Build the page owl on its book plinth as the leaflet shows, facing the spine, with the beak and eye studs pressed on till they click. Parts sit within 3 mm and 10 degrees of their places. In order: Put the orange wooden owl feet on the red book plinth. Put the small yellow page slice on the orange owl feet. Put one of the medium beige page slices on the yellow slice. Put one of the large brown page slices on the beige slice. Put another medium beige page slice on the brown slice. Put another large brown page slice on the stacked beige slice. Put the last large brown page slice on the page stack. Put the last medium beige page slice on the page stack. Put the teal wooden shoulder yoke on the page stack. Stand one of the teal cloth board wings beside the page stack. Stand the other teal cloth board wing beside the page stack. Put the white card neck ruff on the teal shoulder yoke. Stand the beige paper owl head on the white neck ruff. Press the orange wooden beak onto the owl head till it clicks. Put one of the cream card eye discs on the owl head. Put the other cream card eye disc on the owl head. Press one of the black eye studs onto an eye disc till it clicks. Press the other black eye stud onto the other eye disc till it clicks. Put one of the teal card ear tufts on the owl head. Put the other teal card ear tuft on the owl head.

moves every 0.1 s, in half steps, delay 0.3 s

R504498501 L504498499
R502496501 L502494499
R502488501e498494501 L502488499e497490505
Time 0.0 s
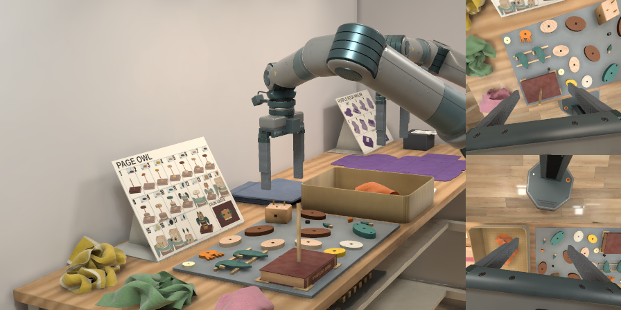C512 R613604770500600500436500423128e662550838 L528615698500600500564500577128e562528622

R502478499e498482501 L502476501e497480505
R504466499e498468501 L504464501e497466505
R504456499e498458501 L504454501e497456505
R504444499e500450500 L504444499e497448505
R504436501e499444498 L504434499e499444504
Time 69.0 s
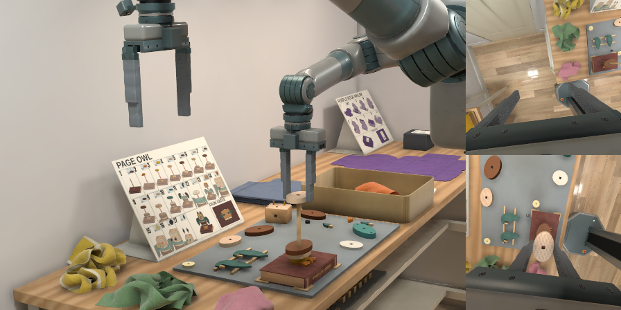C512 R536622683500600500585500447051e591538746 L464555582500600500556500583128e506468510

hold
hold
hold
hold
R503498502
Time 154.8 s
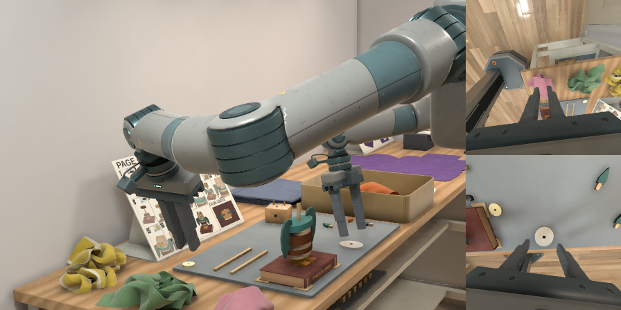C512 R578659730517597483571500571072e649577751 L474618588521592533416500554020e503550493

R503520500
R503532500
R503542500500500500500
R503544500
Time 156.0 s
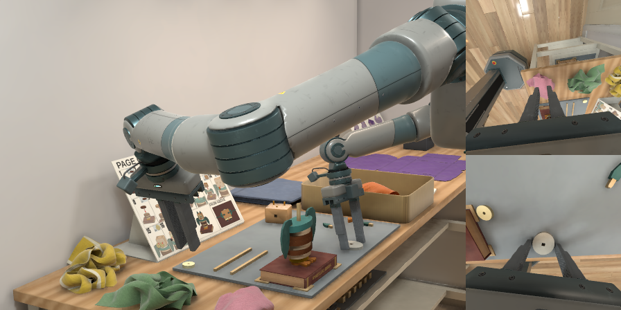C512 R578669730517597482571500570055e648581749 L474618588521592533416500554020e503550493

R503492500500500500490
R501484498
R501464498
R501446498
R496436495502504501500 L503498500
R490434487502510501500
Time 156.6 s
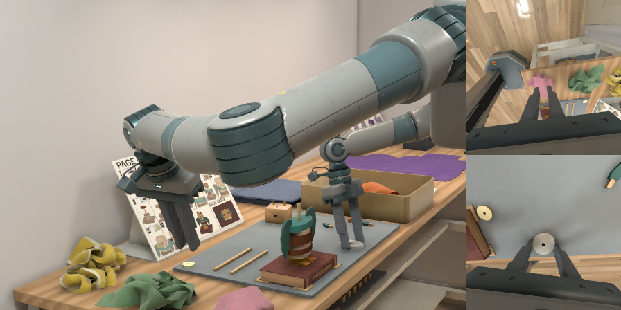C512 R578668730517597483571500570055e648580749 L474618588521592533416500554020e503550493

R476430469502524501500
R458420450503540502500
R439404431506556502500
R428392417506566502500
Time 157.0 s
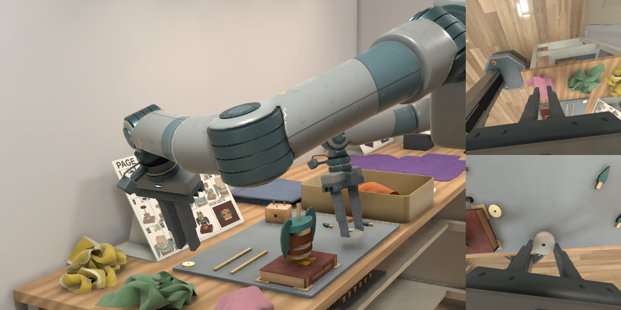C512 R577659729516597483573500569055e649577751 L474618588521592533416500554020e503550493

R421384409503572502500
R419380408500574503500
R420384406499574502500
R420392406499574502500e401486488
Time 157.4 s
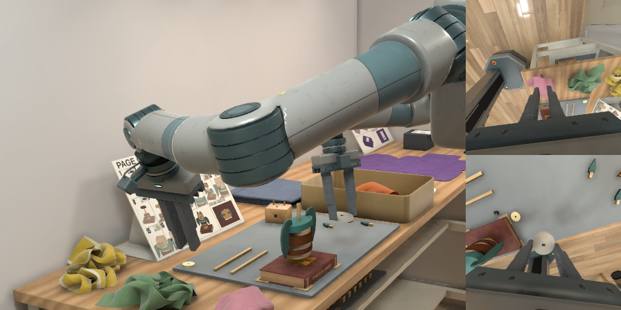C512 R568643719510598482589499545055e644576751 L474618588521592533416500554020e503550493

R420416406496576502500e401480488
R421438409496574502500 Le496500505
R426466413493570502500
R433484423492564501500
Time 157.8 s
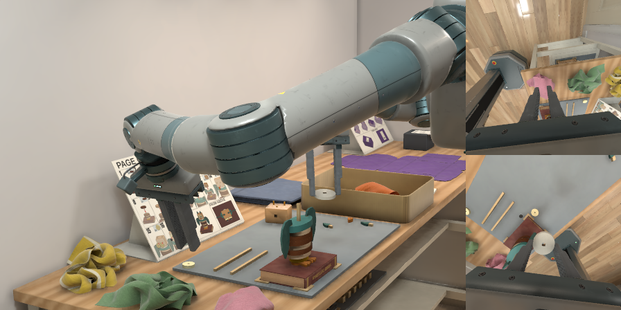C512 R554624703500598481600500502055e630576749 L474618588521592533416500554020e503550493

R451508442493550502500
R466524462494534501500
R485532481
R496532492499508502500
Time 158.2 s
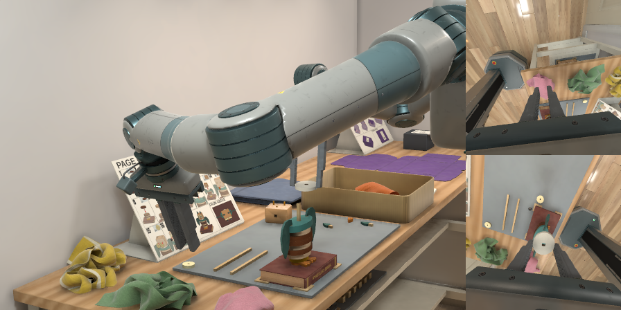C512 R540616687491598480592501461055e614576744 L474618588521592533416500554020e503549493

hold
R503510500
hold
hold
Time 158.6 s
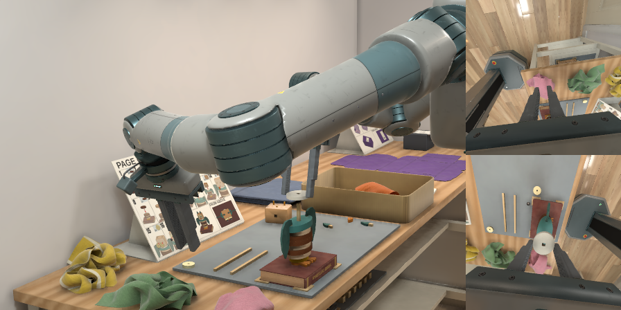C512 R535620682488597479585499448055e612581740 L474618588521592533416500554020e503549493

hold
hold
hold
hold
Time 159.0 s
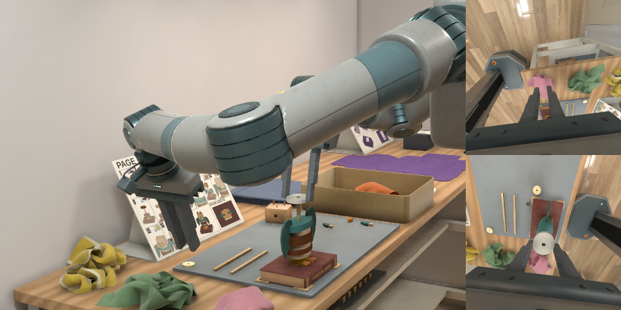C512 R535622682487597480585500447055e612581740 L474618588521592533416500554020e503549493

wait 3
R504500501
R503504502
R503510502
R503512502
R504512501
R504512501
R503512500
R503512500
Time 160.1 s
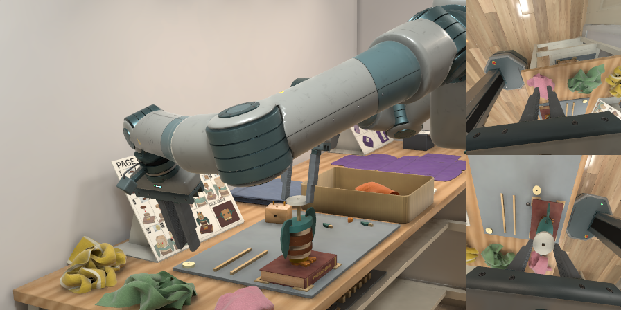C512 R535623682487597480585500447055e613582740 L474618588521592533416500554020e503549493

R502512501
R503512500
R503512500
R504512501
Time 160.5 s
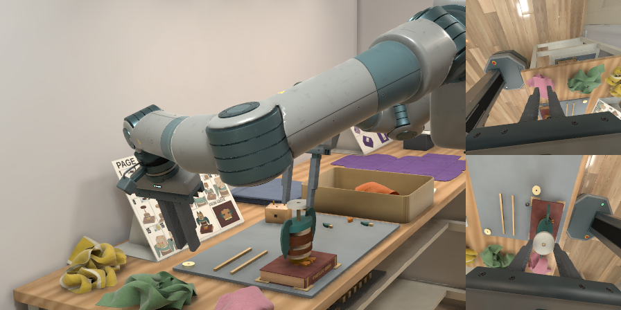C512 R535626682487597480585500447055e614583739 L474618588521592533416500554020e503549493

R503512502
R503512502
R503512500
R503512500
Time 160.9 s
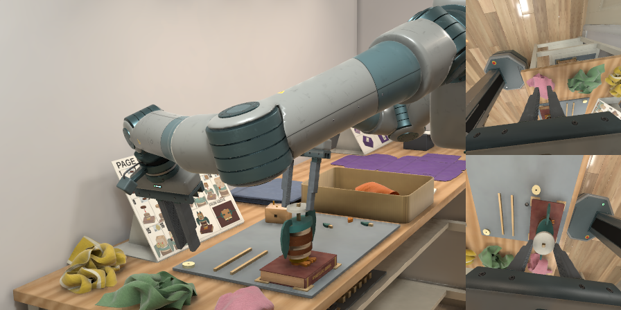C512 R535628682487597480585500447055e615584739 L474618588521592533416500554020e503549493

R503512500
R503512500
R503512500
R503512500
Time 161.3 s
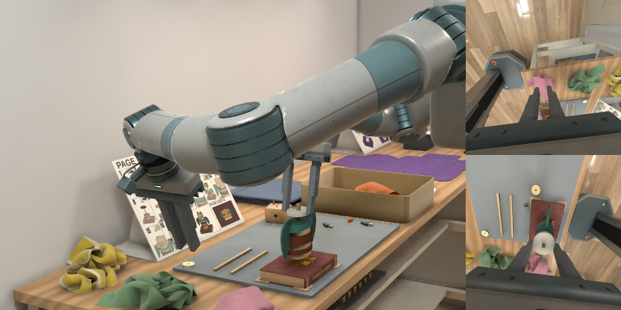C512 R535630682487597480585500447055e615585738 L474618588521592533416500554020e503549493

R502512501
R503512502
R503510502
hold
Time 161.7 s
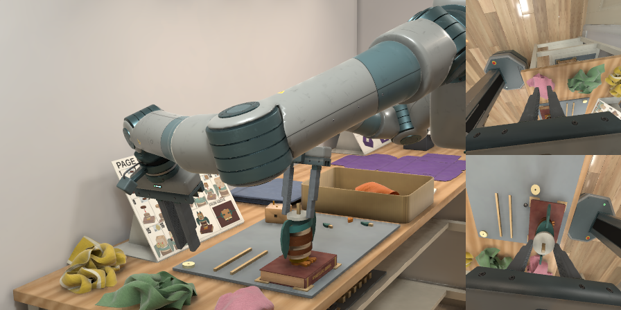C512 R535633682487597480585500447055e616586738 L474618588521592533416500554020e503549493

hold
hold
R503498500500500500510
R503498500500500500508
